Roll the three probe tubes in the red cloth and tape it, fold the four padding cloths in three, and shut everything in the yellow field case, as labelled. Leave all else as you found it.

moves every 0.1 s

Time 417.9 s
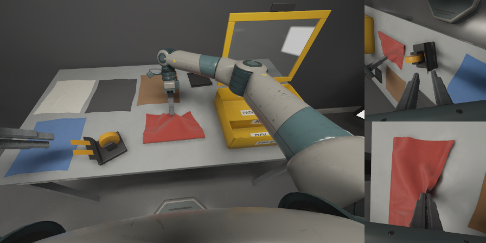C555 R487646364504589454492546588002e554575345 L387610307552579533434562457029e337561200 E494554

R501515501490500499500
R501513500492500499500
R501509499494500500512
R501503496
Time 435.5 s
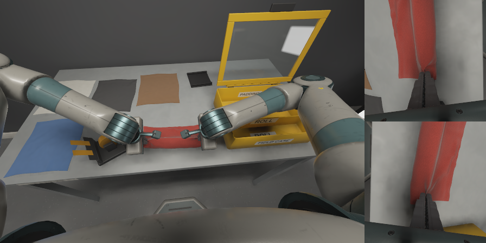C555 R521647329497594534492466594003e602581333 L457647324497594534508534406002e382553320 E494554

R501508495 L500507496
R500506497501500500500 L500506496
R500504497501500500500 L500504497e502502501
Re500500501
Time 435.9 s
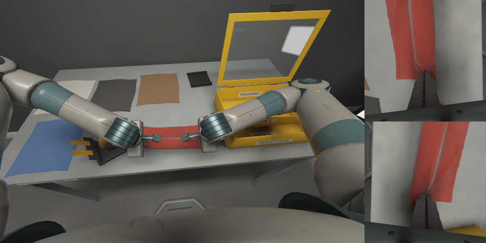C555 R521649328497594535492465593003e602584333 L457649323497594535509535407002e382556321 E494554

hold
hold
hold
hold
R500499501 L500500501 B499500500
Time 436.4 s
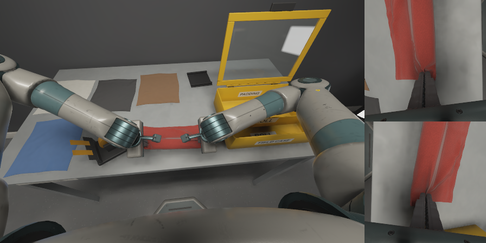C555 R521649328497593536492464593003e602583333 L457649323497594535509535407002e383555321 E494554

R500499503 L500499503 B497500500
R500499505 L500499505 B495500500
R500499507 L499499507 B492500500
R499499510 L499499510 B490500500
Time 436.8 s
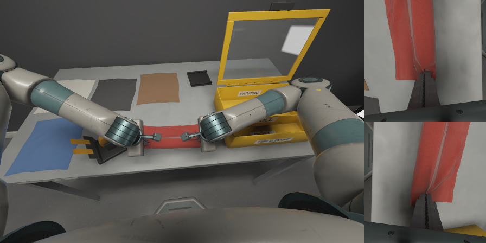C555 R521649329497593535492464593003e602582333 L457649325497594535508535407002e383554320 E494554

R499499513 L499499512 B489501500
R499499515 L499499515 B488501500
R499500517 L499499517 B486501500
R498499518 L498499519 B484500500
